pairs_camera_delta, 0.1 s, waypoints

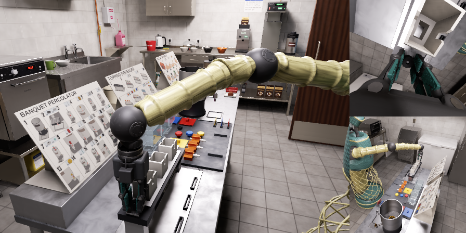R -112 231 657, 0 93 38, 99 6 -15, 26. Base. Camera 614, 0 -93 -38

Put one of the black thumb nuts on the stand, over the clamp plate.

position x=+0 y=+1 z=+1 rotation rx=+0.1 ry=-0.1 rz=-0.1 grip=-10 | base forward=+0 left=+0 turn_left=+0.1
